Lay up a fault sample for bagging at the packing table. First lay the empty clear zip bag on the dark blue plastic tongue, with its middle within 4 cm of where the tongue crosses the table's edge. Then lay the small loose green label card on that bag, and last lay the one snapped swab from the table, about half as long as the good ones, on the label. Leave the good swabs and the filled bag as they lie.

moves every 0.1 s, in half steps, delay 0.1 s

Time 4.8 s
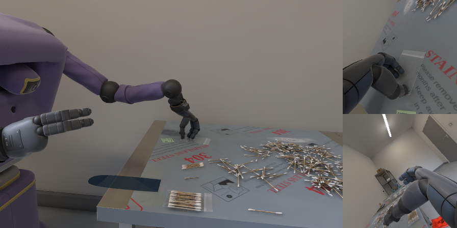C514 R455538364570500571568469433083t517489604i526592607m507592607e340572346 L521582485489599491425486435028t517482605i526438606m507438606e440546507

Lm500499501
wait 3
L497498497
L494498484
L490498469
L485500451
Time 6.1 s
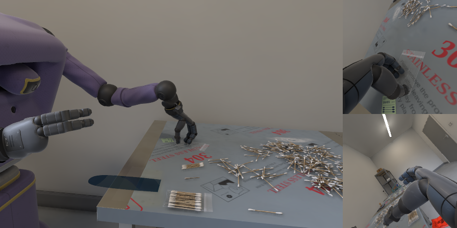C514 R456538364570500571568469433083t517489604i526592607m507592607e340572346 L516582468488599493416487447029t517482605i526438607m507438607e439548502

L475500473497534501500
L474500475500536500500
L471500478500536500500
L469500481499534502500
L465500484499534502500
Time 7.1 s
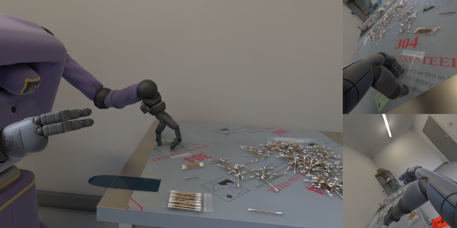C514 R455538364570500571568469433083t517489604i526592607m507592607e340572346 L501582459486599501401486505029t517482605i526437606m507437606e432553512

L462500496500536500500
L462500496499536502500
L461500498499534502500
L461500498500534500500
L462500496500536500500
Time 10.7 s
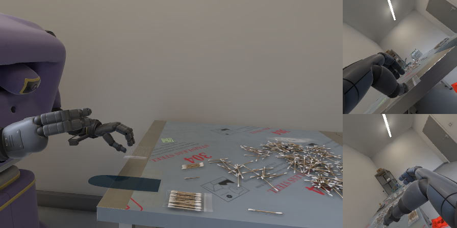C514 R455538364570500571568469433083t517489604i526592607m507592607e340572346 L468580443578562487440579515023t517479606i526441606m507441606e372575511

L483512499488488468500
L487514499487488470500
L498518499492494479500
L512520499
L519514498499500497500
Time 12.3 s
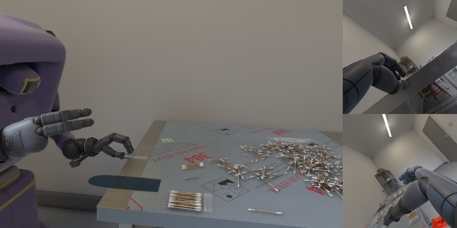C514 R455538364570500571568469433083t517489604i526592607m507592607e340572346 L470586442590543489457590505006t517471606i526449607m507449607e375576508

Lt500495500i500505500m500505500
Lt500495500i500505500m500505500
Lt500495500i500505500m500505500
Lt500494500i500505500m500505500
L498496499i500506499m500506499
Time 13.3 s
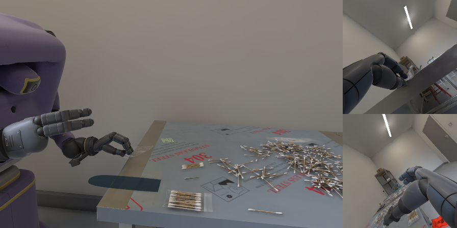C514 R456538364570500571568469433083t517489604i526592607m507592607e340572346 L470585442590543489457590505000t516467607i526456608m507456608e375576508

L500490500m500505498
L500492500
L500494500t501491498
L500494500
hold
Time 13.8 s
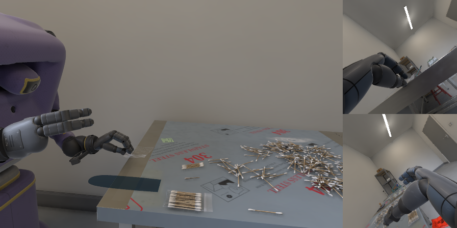C514 R455538364570500571568469433083t517489604i526592607m507592607e340572346 L471583442590543489457590505000t516467607i526456608m507456608e375576508

hold
L499498502
hold
L500494500
L504482500
L511466496
L514452480501500503500
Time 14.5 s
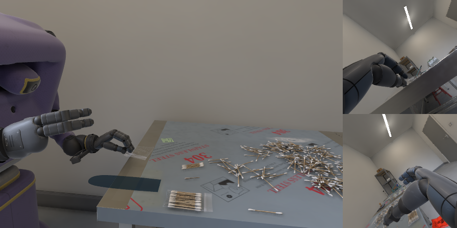C514 R455538364570500571568469433083t517489604i526592607m507592607e340572346 L472581442590543489457590505000t516467607i526456608m507456608e375577507

L514446460502498505500e524506463
L507456433500498509500e545506455
L500472410501500512500e540506433
L494484398501500512500
L491488399502500510500
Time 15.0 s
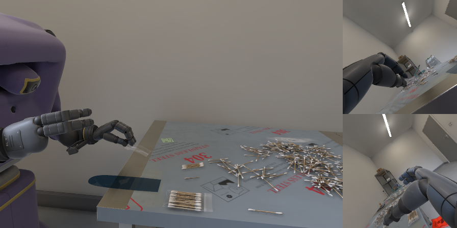C514 R456538364570500571568469433083t517489604i526592607m507592607e340572346 L474572428587549491451587505000t516467607i526456608m507456608e381578496

L490490407502500510500e530492426
L490494416500500509500e547488447
L493494429e553486461
L493494439499502502500e553486467
L494496451e547486475
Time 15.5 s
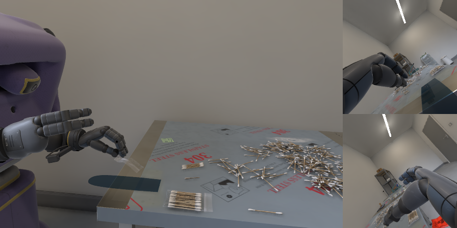C514 R455538364570499571568469433083t517489604i526592607m507592607e340572346 L472570402583556491445583506000t516467607i526456608m507456608e393575476

L493498462e536486479
L494496480e521490488
L498496495
hold
hold
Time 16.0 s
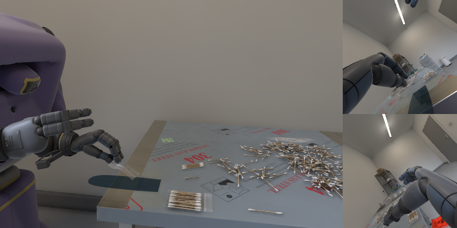C514 R455538364570499571568469433083t517489604i526592607m507592607e340572346 L471570395582556491444583506000t516467607i526456608m507456608e397573473

hold
hold
L495508502
L490520502e510500507
L488528503e519498511
L488528503e524496511
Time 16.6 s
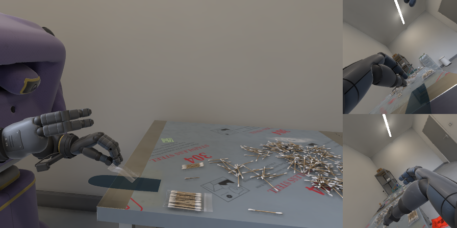C514 R455538364570500571568469433083t517489604i526592607m507592607e340572346 L470572395582556491444583506000t516467607i526456608m507456608e398573474

L486528502e522496510
L486526502e521496507
L488518501e515496505
L490510502e512496503
L492504503
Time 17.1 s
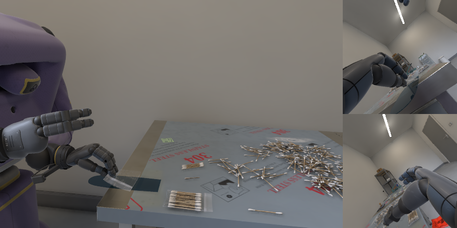C514 R455538364570499571568469433083t517489604i526592607m507592607e340572346 L467580396583556491445583506000t516467607i526456608m507456608e404572476

hold
hold
L500498500
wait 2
L497496507
L496496514e511498514
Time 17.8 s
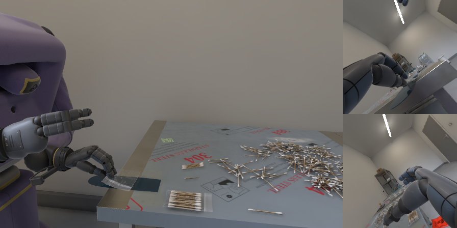C514 R455538364570499571568469433083t517489604i526592607m507592607e340572346 L466581396582556491445583506000t516467607i526456608m507456608e404572476

Le515498511
L498496504500500500500
hold
hold
Lt500493498i500504498m500503498
L497496501t500502500i500495499m500494499e513494501
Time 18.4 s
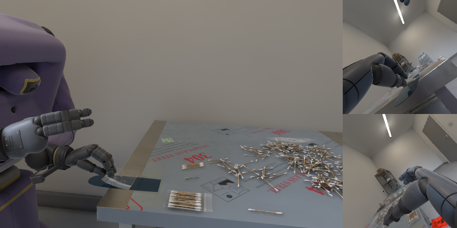C514 R455538364570499571568469433083t517489604i526592607m507592607e340572346 L466581397582556491444583506000t516467607i526456608m507456608e405572478

L495494502t500512499i500485498m500488499e516492503
L492492503t501511498i500484498m500485499e514494504
L486492502t500513498i500487499m500489499
L483486503m500493499
L479482503
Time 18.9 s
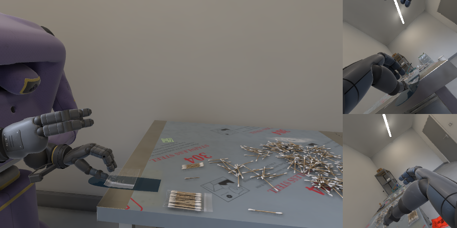C514 R456538364570499571568469433083t517489604i526592607m507592607e340572346 L464580398582556491444583506020t517477606i526441607m507441607e407571479

L476482504
L483486503i500499500m500499500
hold
hold
hold
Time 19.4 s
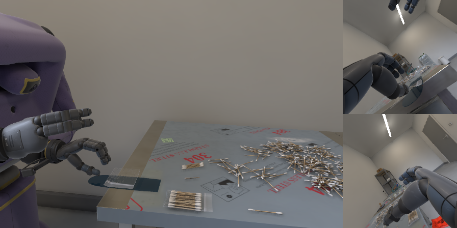C514 R455538364570499571568469433083t517489604i526592607m507592607e340572346 L460577398582556491444583506029t516482605i526438607m507438607e406572480

hold
L503484517
L508468535
L515460553
L522458567501502503500e525494565
L532462583502508510500e531488587
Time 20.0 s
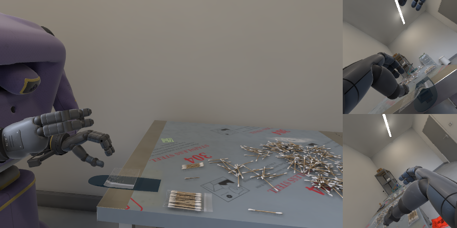C514 R455538364570499571568469433083t517489604i526592607m507592607e340572346 L462572405582556491444583506029t516482605i526438607m507438607e407572486

L541468594504512520500e531480605
L544478600504516524500e529468615
L547486599505518527500e527456618
L547492599505518527500e525444617
L547494599505518527500e522430616
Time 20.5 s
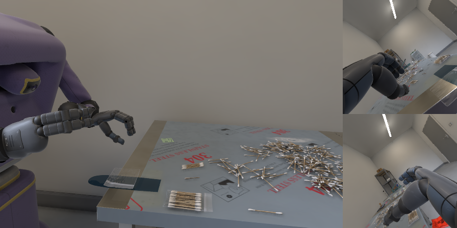C514 R455538364570499571568469433083t517489604i526592607m507592607e340572346 L474565432567572484430569518029t516482605i526438607m507438607e416562521

L548496597504518528500e517418611
L548496597504518528500e512410603
L549496600504518528500e507404594
L549496600507518528500e503402580
L547498594505518527500e500406562
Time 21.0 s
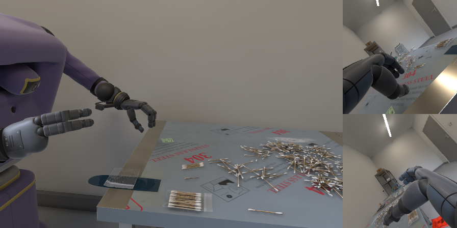C514 R456538364570500571568469433083t517489604i526592607m507592607e340572346 L487564458544587478419549533029t516482605i526438607m507438607e419537548

L546498592505516527500
L541496583504514526500
L536496574503512521500
L532496565502512519500
L528496555503510517500
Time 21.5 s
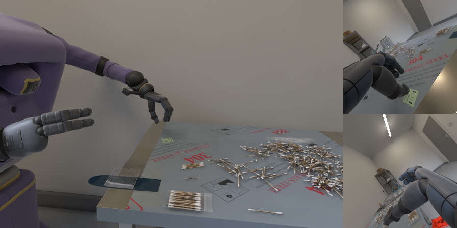C514 R456538364570500571568469433083t517489604i526592607m507592607e340572346 L498564481520595477416529546029t516482605i526438607m507438607e419519556

L522496543503508512500
L515498534502506510500
L507498519501504507500
hold
hold
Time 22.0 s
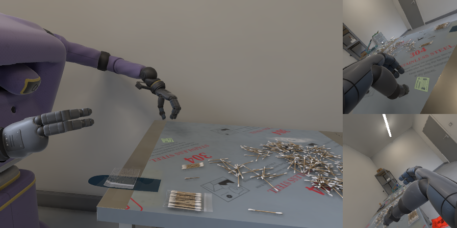C514 R456538365570500571568469433083t517489604i526592607m507592607e340572346 L503564490510597477417520551029t516482605i526438607m507438607e420516556

L498496499
hold
L497500497502500501500
L493512486510500507500
L491526476518498513500
L490536469526498516500
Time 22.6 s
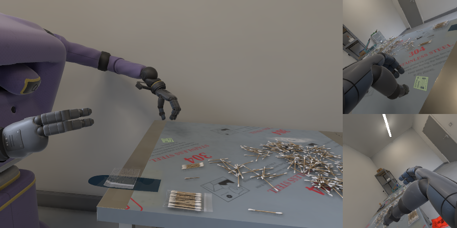C514 R455538364570500571568469433083t517489604i526592607m507592607e340572346 L502566489506598482416515552029t516482605i526438607m507438607e423517554

L490542469528498520500
L492542474527498519500
L493540481524498515500
L494534489517498510500
L496526494508500506500
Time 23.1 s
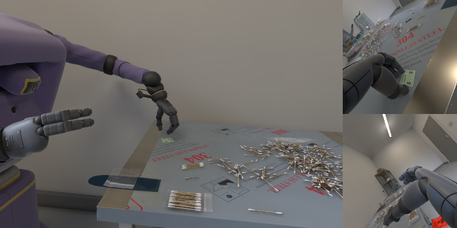C514 R456538364570500571568469433083t517489604i526592607m507592607e340572347 L500578483490599505415489551029t516482605i526438607m507438607e432521544

L496514498
hold
L498496499
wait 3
L498500499
L498504499
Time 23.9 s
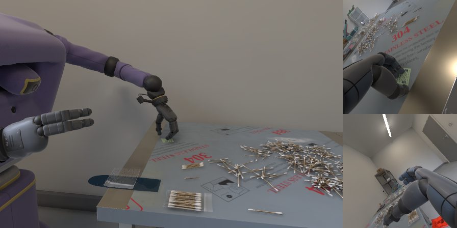C514 R455538364570500571568469433083t517489604i526592607m507592607e340572346 L500580482488599507415486551029t516482605i526438607m507438607e433521544

L498508499
L498508499
L498496499
L497496501
hold
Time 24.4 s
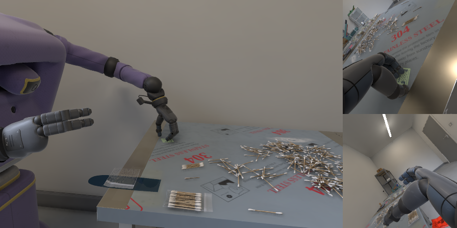C514 R456538364570500571568469433083t517489604i526592607m507592607e340572346 L500581482488599507415487551028t516482605i526438606m507438606e433522543

hold
hold
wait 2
L486498491500492500500
L473498483500484500500
L455500473500476500500
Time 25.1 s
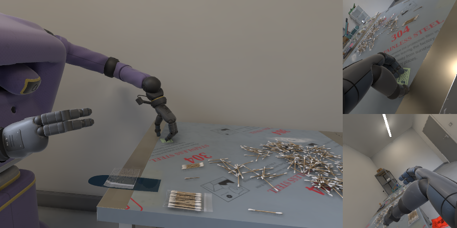C514 R456538364570500571568469433083t517489604i526592607m507592607e340572346 L497581481488599506412487546028t516482605i526438606m507438606e432522544

L446500464502470501500
L441500460501468503500
L440500459499466502500
L445500466500468500500m500499500
L452500469500474500500
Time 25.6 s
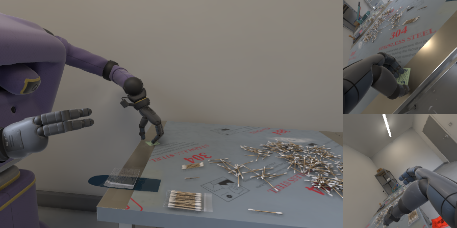C514 R455538364570500571568469433083t517489604i526592607m507592607e340572346 L483582471487599503403486518028t516482605i526438606m507438606e432527542

L463500474499484502500
L471500482
L481500489
L491500496502500501500
hold
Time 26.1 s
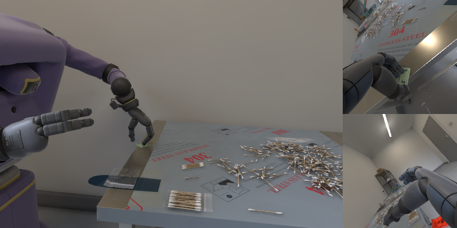C514 R455538364570500571568469433083t517489604i526592607m507592607e340572346 L477582467486599502402486511029t516482605i526438606m507438606e432530540

hold
L497500501t500498500i500501500m500501500
L495498502t501489498i500508498m500504499
L495492502t501495500i500503500m500502500
L497486501499500497500t501486497i500510497m500505499
L494486499498500486500t500499500i500502500m500501500
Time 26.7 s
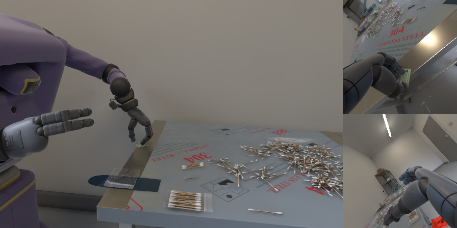C514 R456538364570500571568469433083t517489604i526592607m507592607e340572346 L476582467486599502402486511019t517475605i526441606m507441606e432530540

L488490501497500472500t499505501i500499501m500499501
L484492501495500467500
L482494501494500464500
L483494499494500464500
L485496500496500465500e480514510
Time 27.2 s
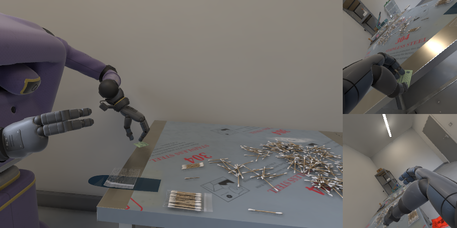C514 R455538364570500571568469433083t517489604i526592607m507592607e340572346 L474580467513599499401513511022t516478605i526441607m507441607e426533545

L485498500496500465500
L484498501496500465500
L484502501496500465500
L486504502496500465500
L487504500494500464500
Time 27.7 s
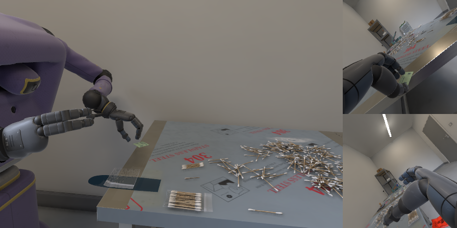C514 R455538364570500571568469433083t517489604i526592607m507592607e340572346 L471580467541591496409541510022t516479605i526441607m507441607e420537546

L488506501494500464500
L488508501496500465500e484524492
L488508501496500465500e487522490
L491508500495500463500e488526488
L496510500494500464500
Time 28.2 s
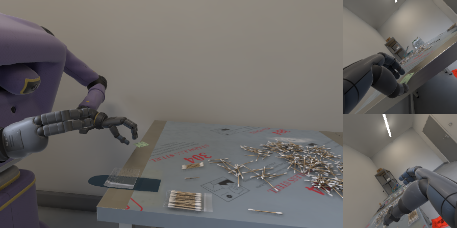C514 R456538364570500571568469433083t517489604i526592607m507592607e340572346 L468582467570571492430571508022t516479605i526441607m507441607e414546545

L498512499496500465500
L499510497496500465500
L505510498496500470500
L512508499497500477500
L516504499500500487500
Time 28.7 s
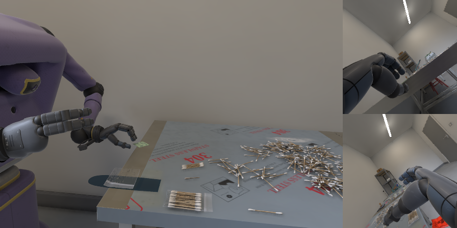C514 R455538364570500571568469433083t517489604i526592607m507592607e340572347 L470585467588546490454589505022t516479605i526441607m507441607e412552540

L519500498
hold
L504496500
hold
hold
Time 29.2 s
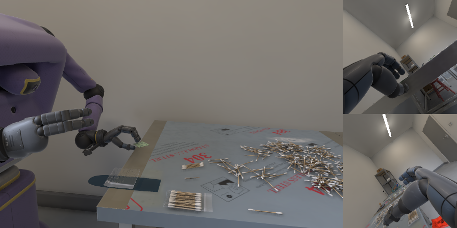C514 R456538364570500571568469433083t517489604i526592607m507592607e340572347 L473585467590543490458590505022t516479605i526441607m507441607e413553539

Lt501495500i500505500m500505500
hold
Lt500495500i500505500m500505500
Lt500496500i500505500m500505500
Lt500496500i500505500m500505500
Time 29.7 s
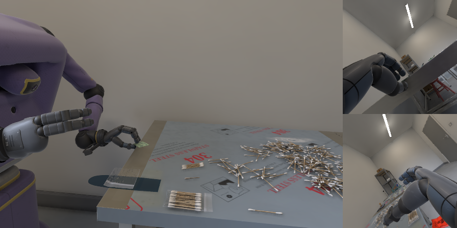C514 R456538364570500571568469433083t517489604i526592607m507592607e340572347 L473585467590543490458590505012t517474605i526446607m507446607e413552539

Lt500496500i500505500m500505500
Lt500496500i500505500m500505500
Lt500496500i500505500m500505500
Lt500496500i500505500m500505500
Lt500496500i500506500m500506500
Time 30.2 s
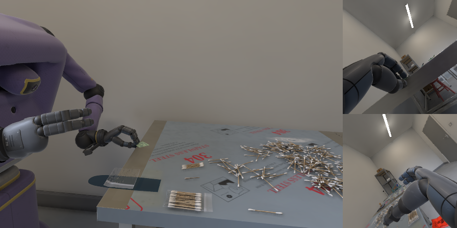C514 R456538364570500571568469433083t517489604i526592607m507592607e340572347 L473585467590543490458590505000t517468606i526454607m507454607e413552539

Lt500495500i500506500m500506500
Lt500494500i500506499m500506499
Lt500495499i500505498m500504498
Lt500494498i500506497m500505497
hold
hold
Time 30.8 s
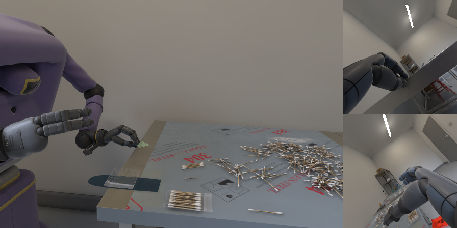C514 R456538364570500571568469433083t517489604i526592607m507592607e340572347 L473585467590542490458591505000t517468607i526455608m507455608e413552539

Lm500505498
L498498499
hold
L497496501
L497494501
L498492499
L500490500
L500490500
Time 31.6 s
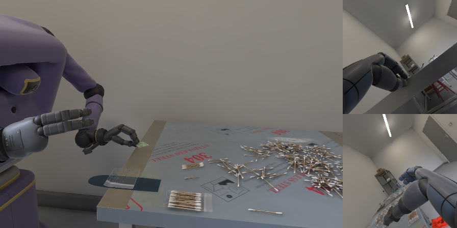C514 R456538364570500571568469433083t517489604i526592607m507592607e340572347 L473584467590543490458590505000t517468606i526456608m507456608e413552539

L500492500
L500492500
hold
L500496500
hold
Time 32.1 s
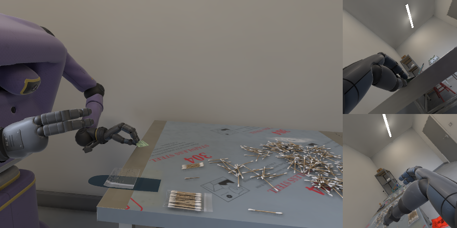C514 R456538364570500571568469433083t517489604i526592607m507592607e340572347 L473583467590543490458590505000t517468606i526457608m507457608e413552540

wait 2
L505482498e511492501
L511466494e515486500
L515454483499500502500e519488498
L514450465500500504500
L512456435501500507500
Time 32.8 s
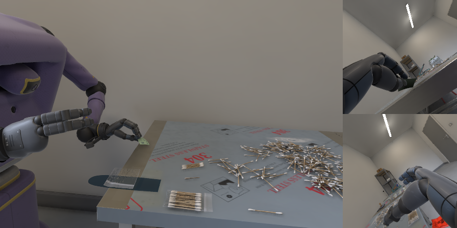C514 R455538364570500571568469433083t517489604i526592607m507592607e340572347 L476576464589544490457590505000t517468606i526457608m507457608e417549539

L505470412501500507500
L500482399500500509500e533532418
L497490397502500510500e532530411
L496492399502500510500e525528408
L494492403500500509500e519526407
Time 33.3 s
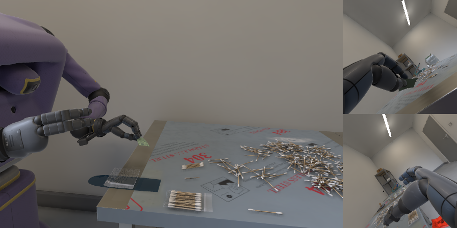C514 R456538364570500571568469433083t517489604i526592607m507592607e340572347 L477571439585551490449586506000t517468606i526457608m507457608e424558518

L496492412499500506500e514518416
L497494421499500506500e509512423
L495494434e507508433
L495494443
L498496453
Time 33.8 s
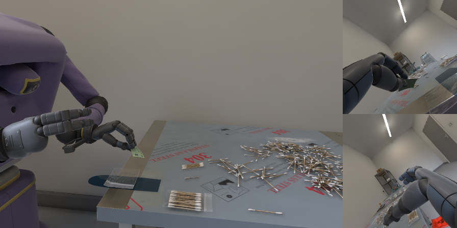C514 R455538364570500571568469433083t517489604i526592607m507592607e340572347 L476570418582556491444583506000t517468606i526457608m507457608e427561498

L497496463
L496498480
hold
hold
L499496502
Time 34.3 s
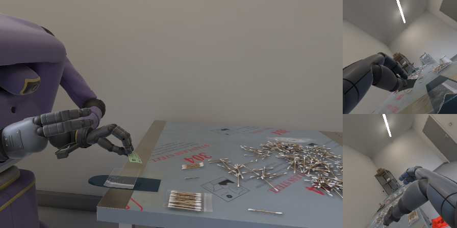C514 R455538364570499571568469433083t517489604i526592607m507592607e340572347 L476570411582556491444583506000t517468606i526457608m507457608e426562492

hold
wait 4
L495510502
L489524504
L483532503502500501500
L483530503e491504500
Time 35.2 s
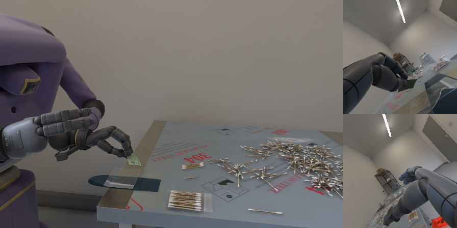C514 R455538364570500571568469433083t517489604i526592607m507592607e340572346 L475572411582556491444583506000t517468606i526457608m507457608e425563493

L483524503
L486516502
hold
L497500501
hold
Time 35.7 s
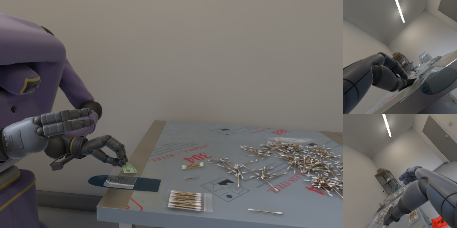C514 R455538364570500571568469433083t517489604i526592607m507592607e340572346 L472579412582556491444583506000t517468606i526457608m507457608e423564493

hold
L501498498
L504498495
L504496495
hold
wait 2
